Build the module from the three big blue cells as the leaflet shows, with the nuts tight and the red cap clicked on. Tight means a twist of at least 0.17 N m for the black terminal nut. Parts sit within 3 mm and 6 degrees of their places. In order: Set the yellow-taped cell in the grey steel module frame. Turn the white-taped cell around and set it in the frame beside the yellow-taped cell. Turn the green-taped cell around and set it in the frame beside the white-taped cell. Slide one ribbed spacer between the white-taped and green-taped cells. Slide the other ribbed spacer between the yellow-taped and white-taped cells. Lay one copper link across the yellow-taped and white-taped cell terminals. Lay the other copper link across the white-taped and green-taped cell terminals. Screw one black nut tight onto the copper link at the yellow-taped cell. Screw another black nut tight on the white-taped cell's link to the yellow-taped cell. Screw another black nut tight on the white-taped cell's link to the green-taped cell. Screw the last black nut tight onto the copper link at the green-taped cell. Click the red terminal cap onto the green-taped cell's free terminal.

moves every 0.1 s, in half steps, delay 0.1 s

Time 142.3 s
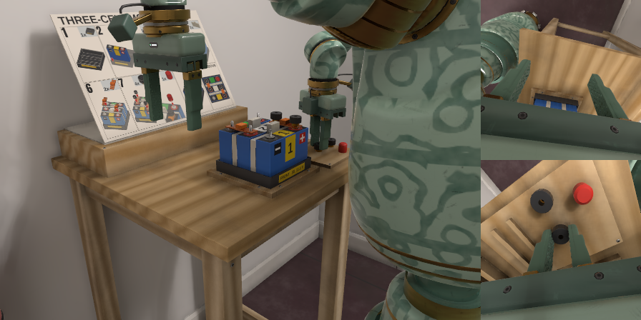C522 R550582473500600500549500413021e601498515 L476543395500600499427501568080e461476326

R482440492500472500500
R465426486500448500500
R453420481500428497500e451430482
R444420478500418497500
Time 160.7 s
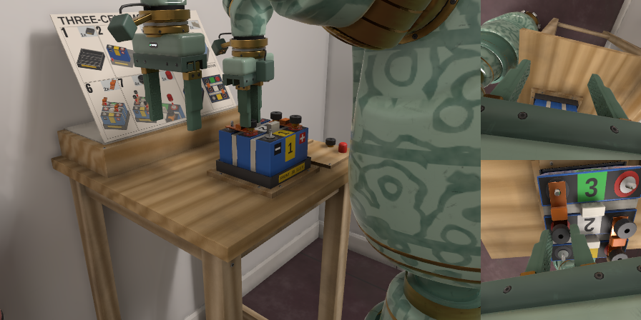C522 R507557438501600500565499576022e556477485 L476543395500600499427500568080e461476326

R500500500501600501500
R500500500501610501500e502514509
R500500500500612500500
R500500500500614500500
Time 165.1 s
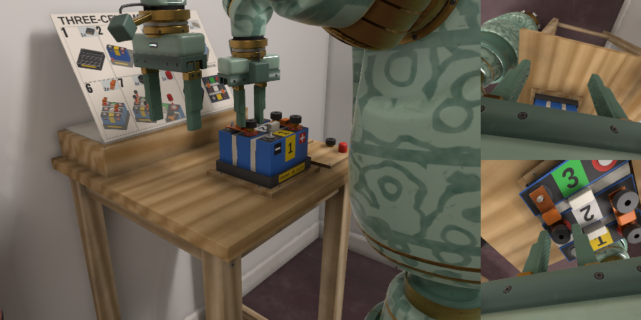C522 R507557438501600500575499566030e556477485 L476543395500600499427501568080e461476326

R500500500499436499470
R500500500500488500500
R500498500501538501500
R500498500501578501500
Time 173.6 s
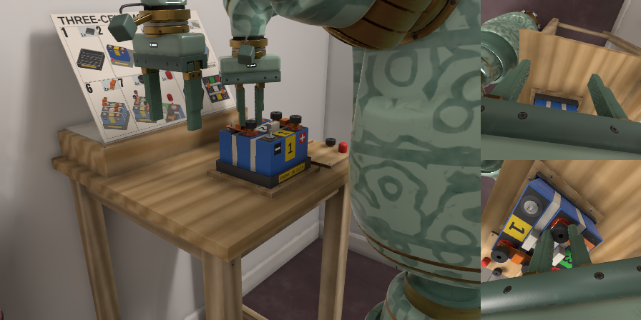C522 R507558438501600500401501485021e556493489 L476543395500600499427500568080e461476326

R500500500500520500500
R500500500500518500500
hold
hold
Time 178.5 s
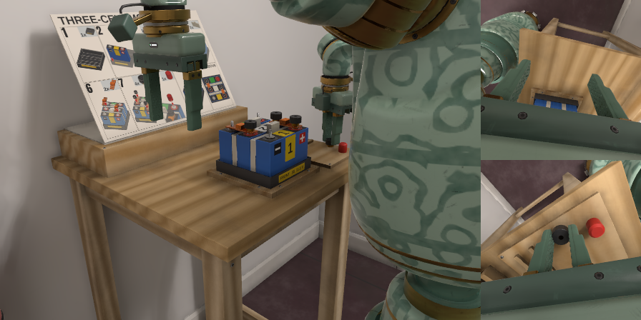C522 R559583481500600500546500411021e612494516 L476543395500600499427501568080e461476326

R499480499
R494460497500494500500
R472444487500470500500
R444434478500446500500
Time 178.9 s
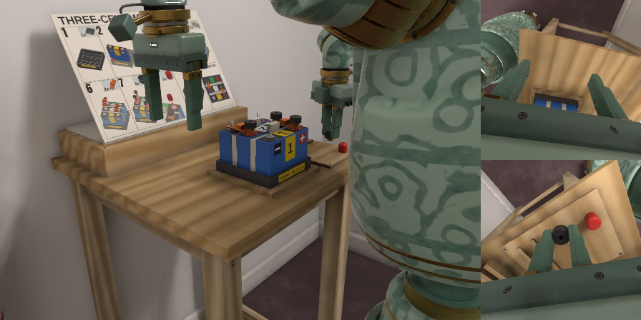C522 R556575480499600500554500416021e611490515 L476543395500600499427500568080e461476326

R423432473501430499500
R416434471501422499500
R415438469500420500500
R415438469500420500500
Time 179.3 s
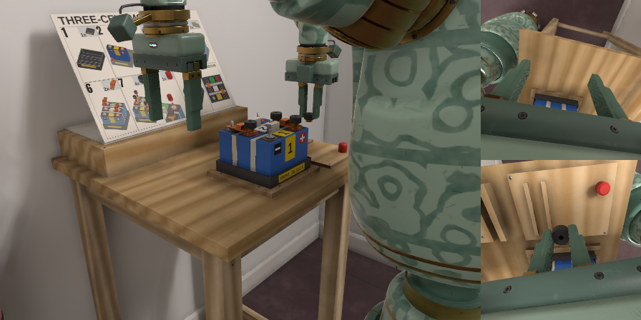C522 R539562474500600500590500457021e594479511 L476543395500600499427501568080e461476326

R415440467500420500500
R414444462500420500500
R414452454500416500500
R415464445500416500500
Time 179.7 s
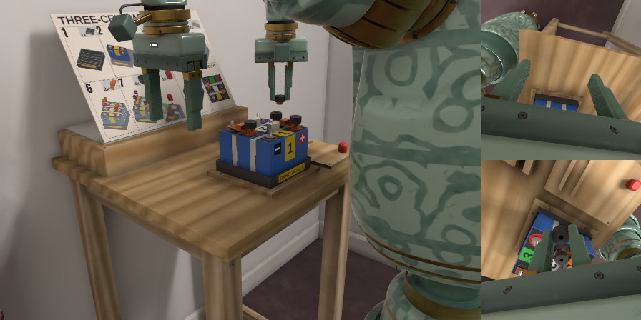C522 R520550466500600500599500515021e578471502 L476543395500600499427501568080e461476326

R416478435500416500500
R418492428500418500500
R427506429499426501500
R439516439500436503500
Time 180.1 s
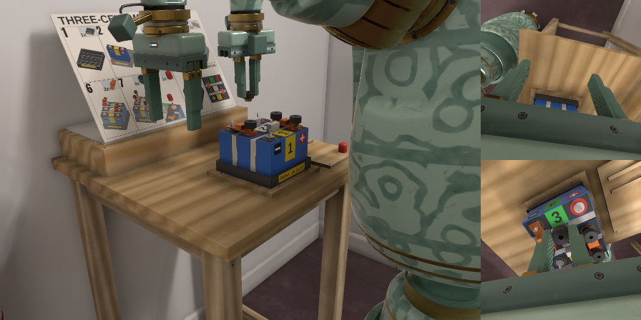C522 R503547451501600500574499567021e561472488 L476543395500600499427501568080e461476326

R463528463500460503500
R486536488
R499526501
R503510503500500500500
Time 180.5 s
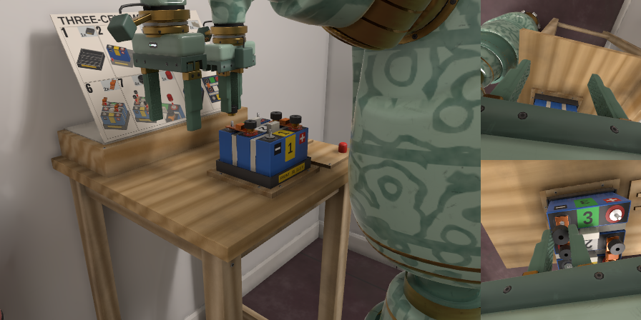C522 R498553447500600500561500579021e555476484 L476543395500600499427501568080e461476326

hold
hold
hold
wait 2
R503500500
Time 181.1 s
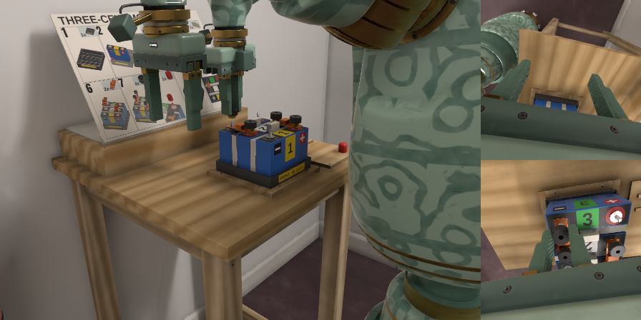C522 R498554447500600500561500579021e556476484 L476543395500600499427501568080e461476326

hold
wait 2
R500504500
R499508501
R499510501
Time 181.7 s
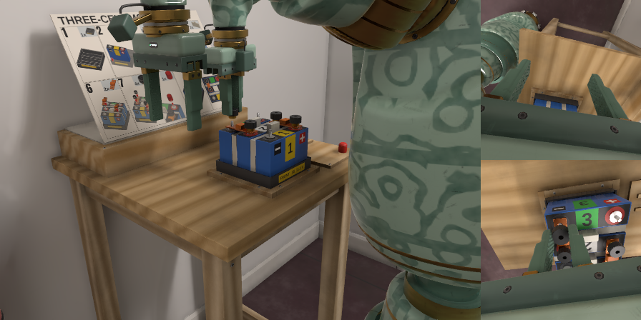C522 R498554447500600500561500579021e555476484 L476543395500600499427500568080e461476326

R500510500
R501510499
R501510499
R500506500
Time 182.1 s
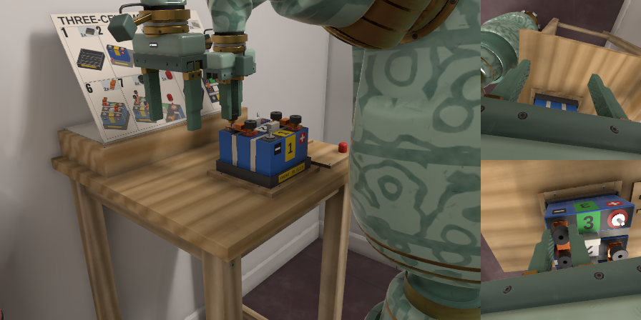C522 R498557447500600500561500579021e555478484 L476543395500600499427500568080e461476326

hold
hold
R501500501500524500500
R501500501500554500500
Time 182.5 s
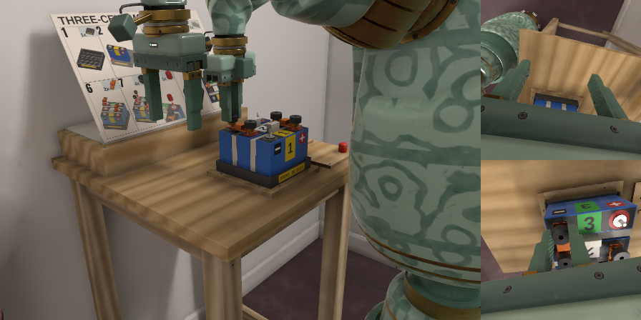C522 R498557447500600500562500578021e555478484 L476543395500600499427500568080e461476326

R500500500500582500500
R500500500500598500500
R500500500499608501500
R500500500499612501500
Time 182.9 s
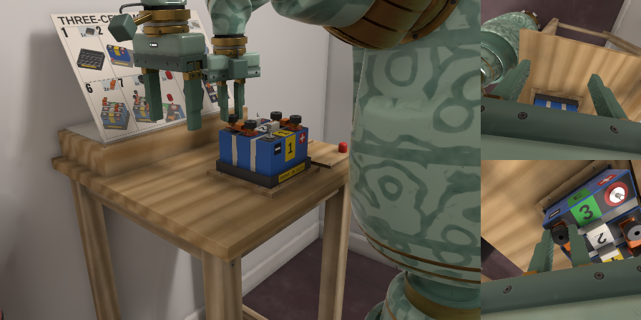C522 R498557447500600500596500528021e555479485 L476543395500600499427500568080e461476326

R500500500500616500500
R500500500500616500500
R500500500501612501500
R500500500501612501500
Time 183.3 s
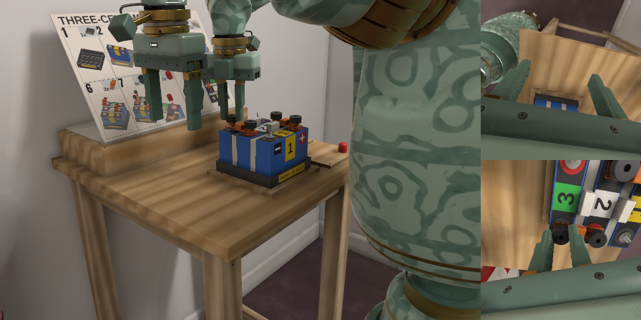C522 R498557447501600500585499447021e555481486 L476543395500600499427500568080e461476326

R499500499500616503500
R499500499500614503500
R499500501499612501500
R499500501500612500500
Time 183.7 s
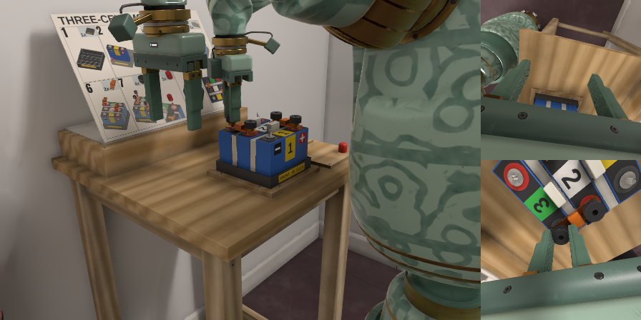C522 R498557447500600500517499401021e555483487 L476543395500600499427500568080e461476326

R499500501501614501500
R499500501501614501500
R499500501500614500500
R499500501500612500500
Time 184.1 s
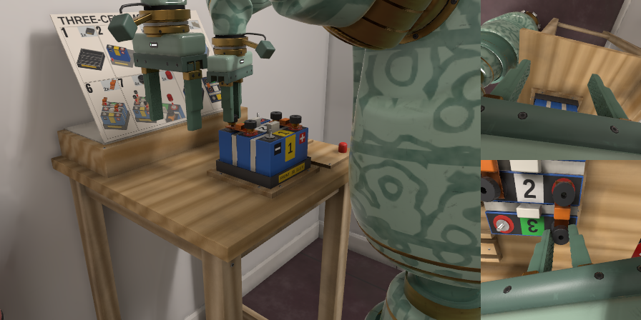C522 R498557447500600500439500421021e555485487 L476543395500600499427500568080e461476326

R499500501501614501500
R499500501501614501500
R499500501499614501500
R500500503499608501500
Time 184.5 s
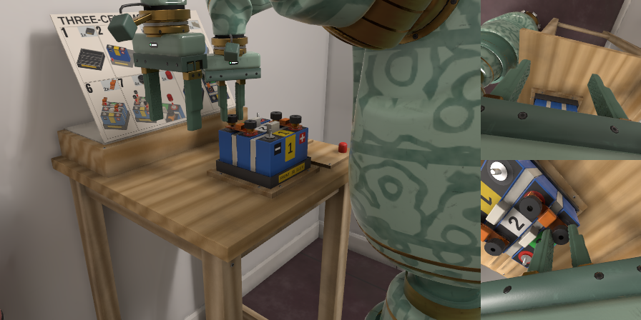C522 R498557447500600500400500493021e556488488 L476543395500600499427500568080e461476326

R500500503501588501500
R500500503500564500510
R501500501500514500509
R501500501500462500500
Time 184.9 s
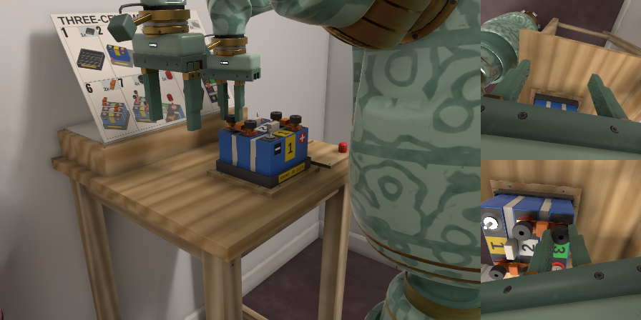C522 R498557447500600499412501547031e556490489 L476543395500600499427500568080e461476326

R501500499501422501500
R500498497501400501500
R501498499501392499500
R500498500500388500500
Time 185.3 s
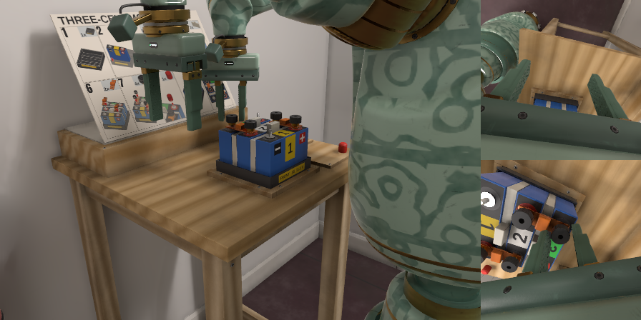C522 R498557447500600500400500490030e555487488 L476543395500600499427500568080e461476326

R500500500500386500500
R501498501500386500500
R501498499500386500500
R501500499500386500500
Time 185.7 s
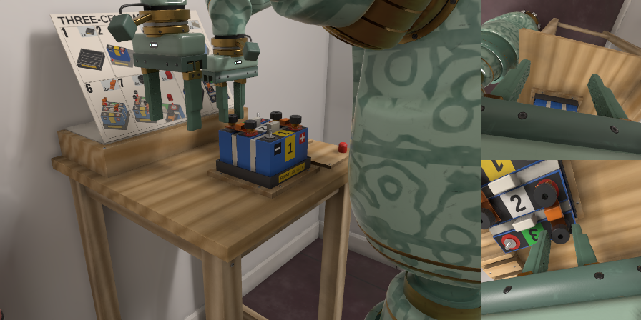C522 R498557447500600499441500419030e555484487 L476543395500600499427501568080e461476326

R500500500501386501500
R501498501500386500500
R503498500500386500500
R500498500500386500500
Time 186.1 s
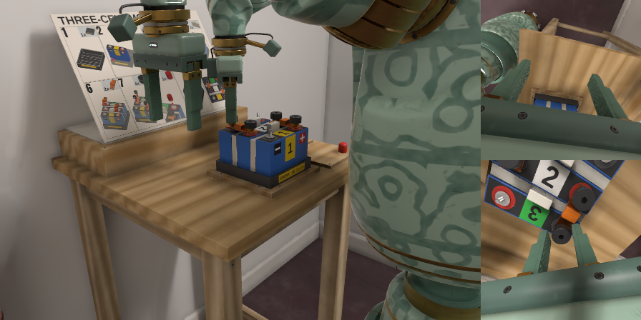C522 R498557447500600499521499402030e555482486 L476543395500600499427501568080e461476326

R500500500500388500500
R501500499500386500500
R501498499501386501500
R500498500501386501500
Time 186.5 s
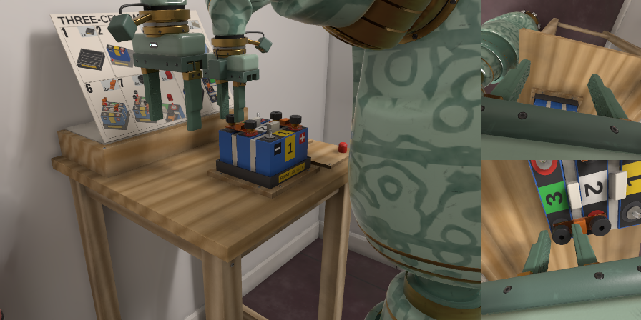C522 R498557447500600499586500449030e555480485 L476543395500600499427501568080e461476326

R500498500501386499500
R501500499501386499500
R501500499500388500500
R501498501500394500500
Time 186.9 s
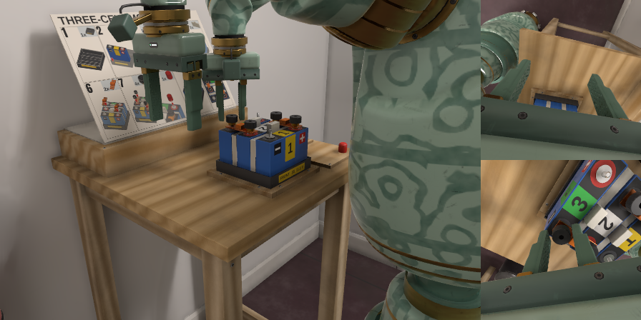C522 R498557447500600500596500529030e555478485 L476543395500600499427501568080e461476326

R501498501500410500500
R500498500501436499470
R500500500501486499500
R500500500500538500500
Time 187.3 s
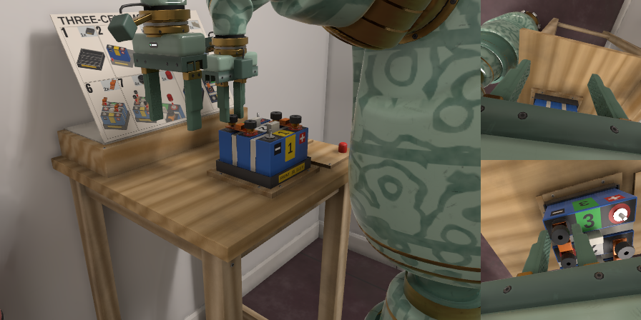C522 R498557447500600500565500576023e555477484 L476543395500600499427501568080e461476326

R500500500499578501500
R500500500500598500500
R500500500500610500500
R500500500499612501500
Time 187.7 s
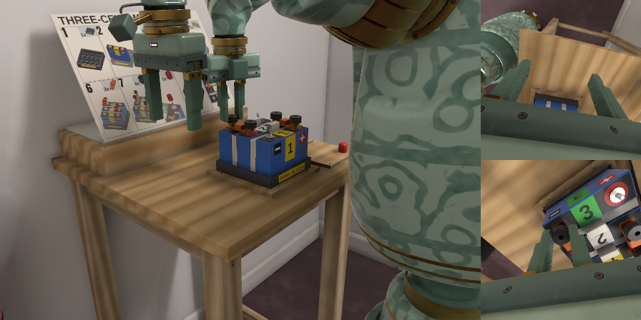C522 R498557447500600500596500527023e555478484 L476543395500600499427500568080e461476326

R500500500499614501500
R500500500500612500500
R500500500501614501500
R500500500501614501500
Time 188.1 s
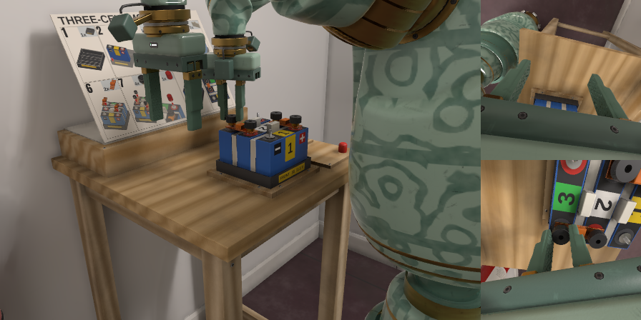C522 R498557447500600500585499447023e555480485 L476543395500600499427500568080e461476326

R500500500500614500500
R499500499500616500500
R499500499501614501500
R499500501500614503500
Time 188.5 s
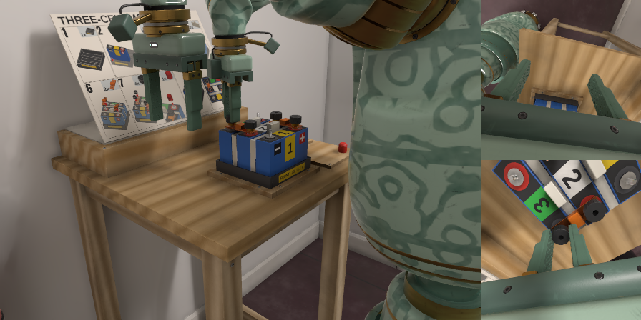C522 R498557447501600500518500402023e555482486 L476543395500600499427500568080e461476326

R499500501499614501500
R499500501500614500500
R499500501500614500500
R499500501500614500500
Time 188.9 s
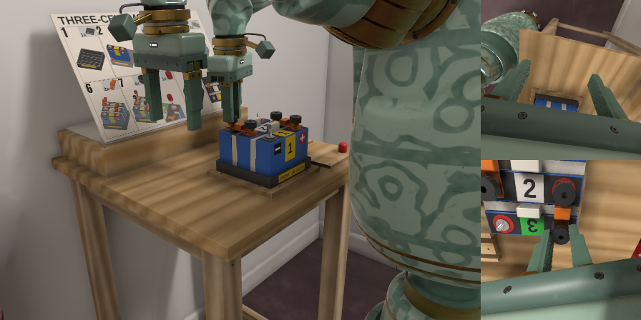C522 R498557447500600499439500421023e555484487 L476543395500600499427500568080e461476326

R499500501501616501500e500522506
R499500501501616501500
R499500501499612501500
R499500501499608501500
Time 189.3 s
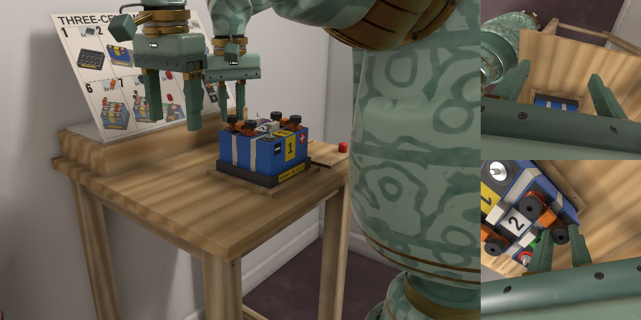C522 R498558447500600500400500493023e555488488 L476543395500600499427501568080e461476325

R499498501500590500500
R500498503500568500500
R501498501501538501500
hold
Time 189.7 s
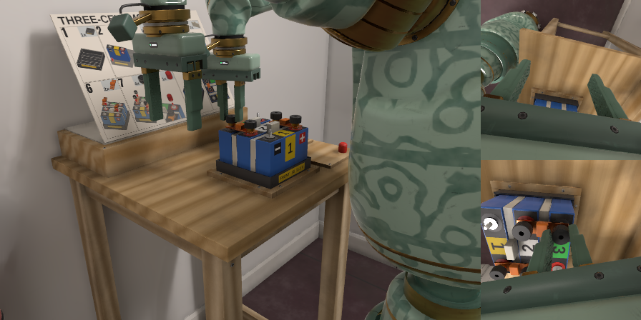C522 R498558447500600499413501550023e556490488 L476543395500600499427500568080e461476325

hold
R501498501500500500500
R501498501500496500510
R501498501500474500507
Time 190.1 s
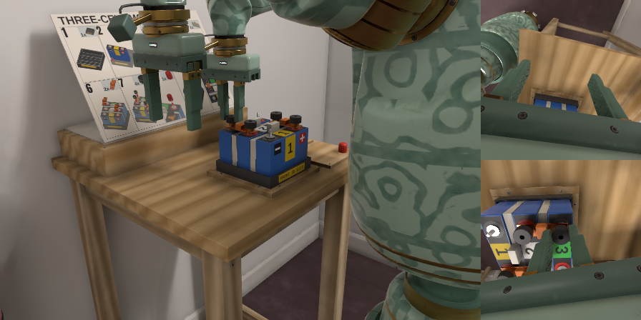C522 R498558447500600499415500552025e556490489 L476543395500600499427500568080e461476326

R500500500500446500500
R499500499501420501500
R501498499501402501500
R503498500500392500500
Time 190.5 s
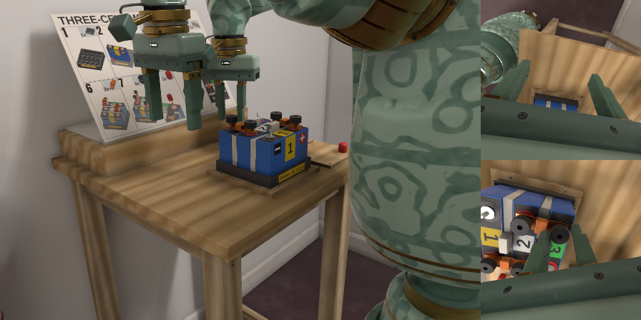C522 R498558447500600500401500510030e556488488 L476543395500600499427501568080e461476326

R503500500501386499500
R500500500501388499500
R500498497500388500500
R500498500500386500500
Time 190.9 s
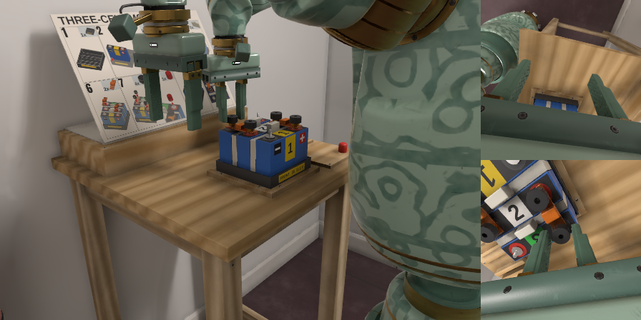C522 R498558447500600500425500434030e555485487 L476543395500600499427501568080e461476326

R501498501500386500500
R501500501500386500500
R501500499500386500500
R501498499500386500500
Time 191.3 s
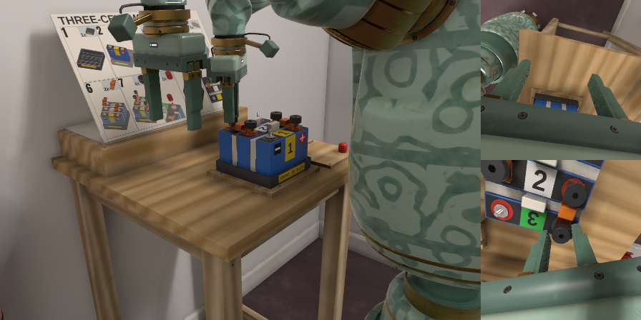C522 R498558447500600500499500400030e555482486 L476543395500600499427501568080e461476326

R500498500500386500500
R500500500500388500500
R501498499500388500500
R501498499500386500500
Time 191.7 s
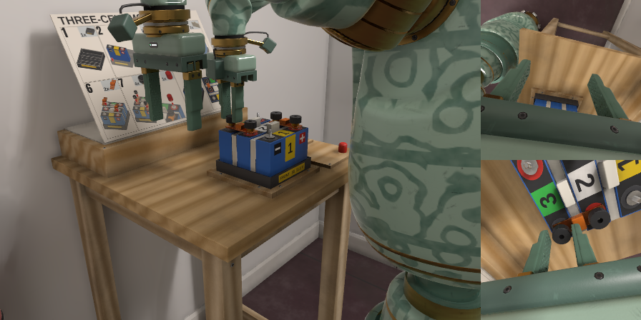C522 R498558447500600499574500432030e555480485 L476543395500600499427501568080e461476326

R501498499500386500500
R500500500500388500500
R501500501500388500500
R500498500500388500500
